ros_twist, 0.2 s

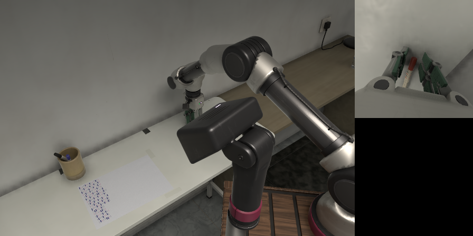R 775 406 26, 0 0 -100, 56 83 0, 37. Camera -269 251 887, 76 17 -62, 17 -98 -5

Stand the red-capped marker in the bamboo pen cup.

twist: {linear: {x: 0.000, y: 0.005, z: -0.023}, angular: {x: 0.03, y: 0.01, z: 0.00}}
gripper: {position: 0.000}
